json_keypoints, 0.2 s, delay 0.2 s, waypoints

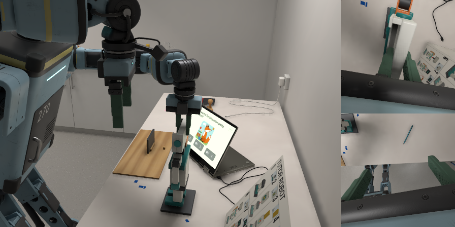R 408 -346 491, 0 0 -100, 0 -100 0, 110. L 550 -18 288, 0 0 -100, 99 -17 0, 19. Base. Camera 519 -991 757, -1 92 -39, 100 2 1
{"right": {"points": [407.5, -346.1, 611.4, 407.5, -281.1, 491.4, 407.6, -411.1, 491.4]}, "left": {"points": [550.4, -17.3, 407.8, 569.6, -21.0, 287.8, 530.6, -14.3, 287.8]}, "base": [0.0, 0.0, 0.000]}

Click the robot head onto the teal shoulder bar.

{"right": {"points": [407.8, -346.2, 610.9, 407.9, -281.2, 490.9, 407.9, -411.2, 490.8]}, "left": {"points": [552.0, -17.6, 391.0, 560.3, -19.4, 270.8, 540.2, -15.9, 271.1]}, "base": [0.1, -0.2, 0.000]}
